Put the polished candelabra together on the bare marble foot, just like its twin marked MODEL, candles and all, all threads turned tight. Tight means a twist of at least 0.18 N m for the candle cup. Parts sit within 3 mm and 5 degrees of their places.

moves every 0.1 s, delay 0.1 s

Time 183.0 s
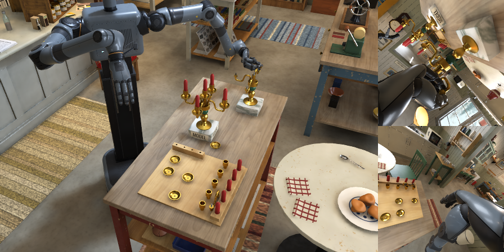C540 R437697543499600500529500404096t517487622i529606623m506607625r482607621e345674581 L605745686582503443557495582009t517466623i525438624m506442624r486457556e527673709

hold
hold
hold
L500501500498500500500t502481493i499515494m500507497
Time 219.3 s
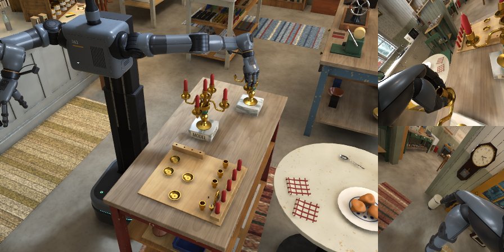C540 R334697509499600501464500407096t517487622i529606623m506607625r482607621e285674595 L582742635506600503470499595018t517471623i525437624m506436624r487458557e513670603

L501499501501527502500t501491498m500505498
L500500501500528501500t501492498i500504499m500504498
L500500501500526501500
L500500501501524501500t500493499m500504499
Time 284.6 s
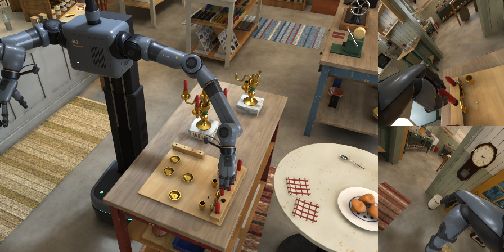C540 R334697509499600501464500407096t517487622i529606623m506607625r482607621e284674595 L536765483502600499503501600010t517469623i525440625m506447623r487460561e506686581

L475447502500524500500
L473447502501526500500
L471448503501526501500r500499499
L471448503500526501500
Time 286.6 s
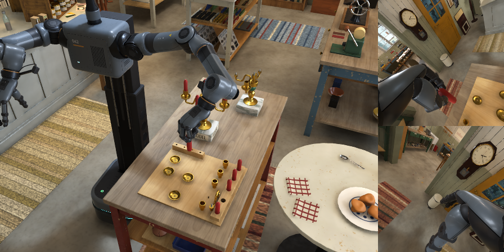C540 R332698512499600501462501408096t517487622i529606623m506607625r482607621e285674598 L500706485501600499584500555009t517469623i525439625m506447624r486458556e502655582

Lt502493498i499509497 B469502440
R497499505 L497497503m500498500 B475502450
R499501499 B486501469
L501504494 B495501491
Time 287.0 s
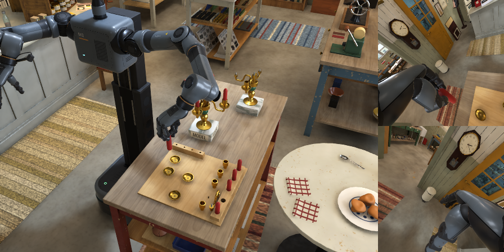C540 R318696537500600500449500414096t517487622i529606623m506607625r482607621e283674626 L480704486500600497591501542011t517470623i525439625m506446624r486458556e497655579

R503504491 L503505493 B497501512
R503502495 B495501526
R504498502 L504499503 B492501536
R504495506 L504496507 B490501544
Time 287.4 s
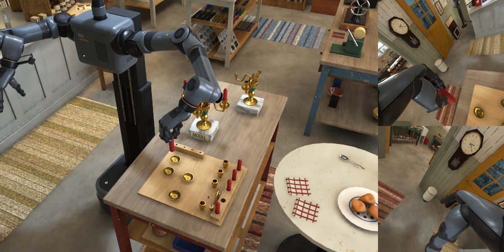C540 R323698532500600501452501412096t517487622i529606623m506607625r482607621e285674626 L487706487501600499589500545011t517470623i525439625m506445624r486458556e498655581

L502497506 B488500553
B486500560
L500501498500499500500 B485500565
R501501498 L501501499 B484500569
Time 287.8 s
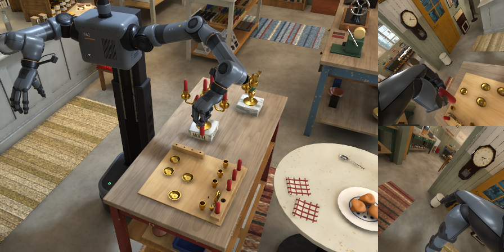C540 R349697527499600501468500405096t517487622i529606623m506607625r482607621e295674613 L518705511501600498580500560011t517470623i525439625m506445624r486458556e512653602

B483500575
B482500579
B482499580
L500499502 B482499580
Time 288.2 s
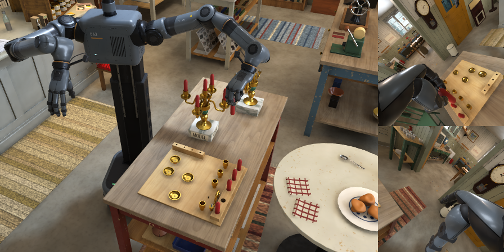C540 R385697525499600501490501401096t517487622i529606623m506607625r482607621e311674597 L553705548501600498564500577011t517470623i525439625m506445624r486458556e525652635

B482499577
B483500572
L498499499 B485500567
B486500562
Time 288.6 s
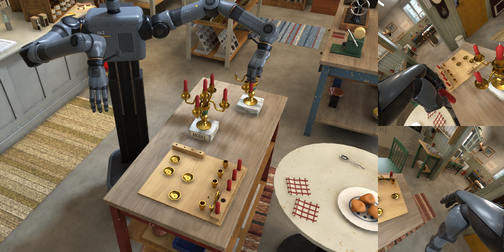C540 R419697532499600500512500401096t517487622i529606623m506607625r482607621e332674585 L578705592502600499545501589011t517470623i525439625m506445624r486458556e531652671

B488500555
B490500545
R498500499 L499500498 B492500534
B494500523
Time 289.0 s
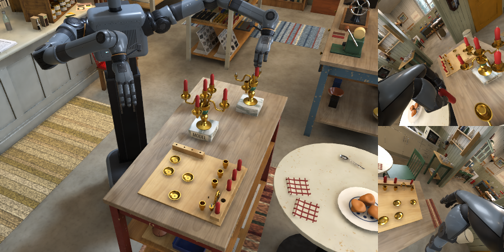C540 R442697541499600500528500404096t517487622i529606623m506607625r482607621e348674580 L589705625502600499531501595011t517470623i525439625m506445624r486458556e530652697

L498499497 B497500513
R498501498 L498499497501501500500
hold
hold
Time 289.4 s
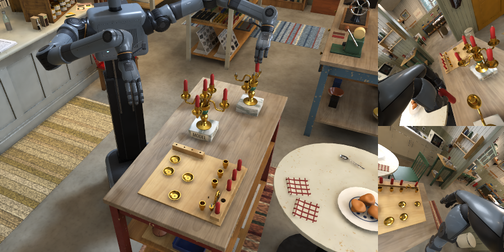C540 R446697543499600500531500405096t517487622i529606623m506607625r482607621e353674579 L590705632502600499528500596011t517470623i525439625m506445624r486458556e530654706

hold
hold
hold
hold
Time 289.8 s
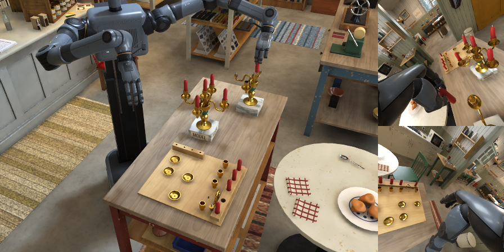C540 R446697543499600500531500405096t517487622i529606623m506607625r482607621e353674579 L590705632502600499528500596011t517470623i525439625m506445624r486458556e530655705

hold
L495505501500504500500
L490512504500509500500
L485518507501517500500
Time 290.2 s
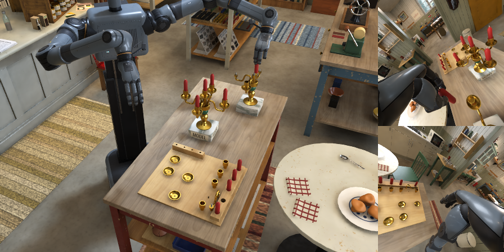C540 R446697543499600500531500405096t517487622i529606623m506607625r482607621e353674579 L589707632502600500533500595011t517470623i525439625m506445624r486458556e530654705

L481521507501524500500e508526504
L482523507501525500500e507526502
L485521505501522500500t502490498i499510497
L489517504501515500500t503489497m500501500
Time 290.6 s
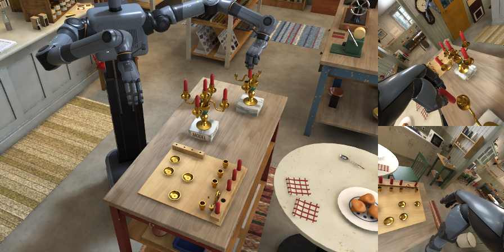C540 R446697543499600500531500405096t517487622i529606623m506607625r482607621e353674579 L582716635503600501562498579011t517470623i525439625m506445624r486458556e532661706

L493510502500508500500t503488497i499511497m500502500
L496505501t502490497i499510496m500501500
Lt502492498i499509497m500499500
L500500500
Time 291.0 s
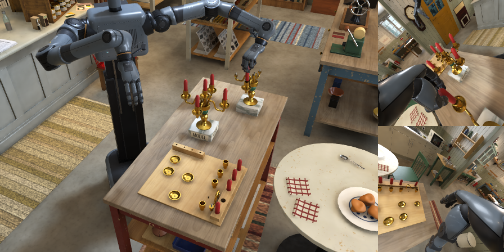C540 R446697543499600500531500405096t517487622i529606623m506607625r482607621e353674579 L579720636503600501570498571011t518470623i525440625m506445624r486458556e533665706

hold
Lt502492498i499508497m500503498
Lt501496499i499506498m500502499
L499500500501500500500r500500501
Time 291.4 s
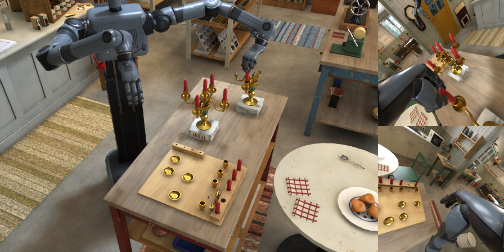C540 R446697543499600500531500405096t517487622i529606623m506607625r482607621e353674579 L580721636503600501570498572011t518470623i525440625m506445623r486458556e533665706

L499501500502500501500t501494499i499507498
L500503499503500501500t502492498
L501506499t502491498i499508498m500501500
L500508499r500500499
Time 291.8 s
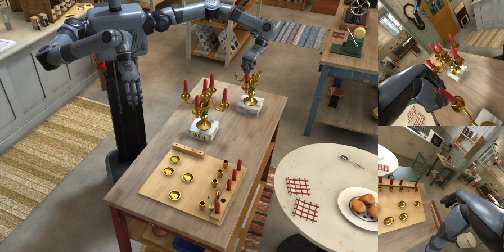C540 R446697543499600500531500405096t517487622i529606623m506607625r482607621e353674579 L579722636502600504570496571011t518470623i525440625m506446623r486458557e533668705

L500509500
L500508501
L500508501
L500509501
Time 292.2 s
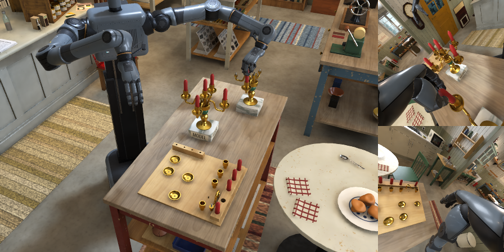C540 R446697543499600500531500405096t517487622i529606623m506607625r482607621e353674579 L580726636502600504570496571011t518470623i525440625m506446623r486458556e534670704

L501508500
L501506500
L500503500
hold
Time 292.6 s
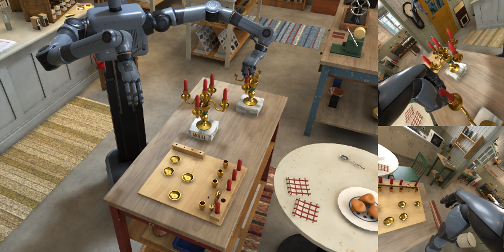C540 R446697543499600500531500405096t517487622i529606623m506607625r482607621e353674579 L580729636502600504570496572011t518470623i525440625m506446623r486458556e534672704

Lt501490498i499509497
Lt501489497m500502499
Lt501491497i499507497
L500500500t501497499i500502499m500501500
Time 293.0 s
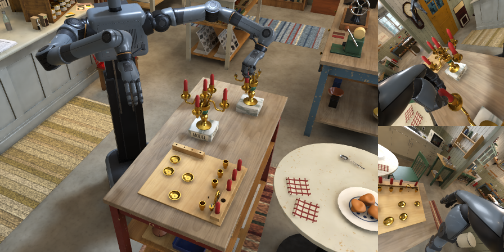C540 R445697543499600500531500405096t517487622i529606623m506607625r482607621e353674579 L580729636502600504570496571010t517470623i525440625m506446623r486458556e534672704

L499499501t501501500i500499500m500499500
Lt500502500i500499500m500498500
L500499500t500502500i500498500m500497500
L500499500t500503500i500498500m500497500
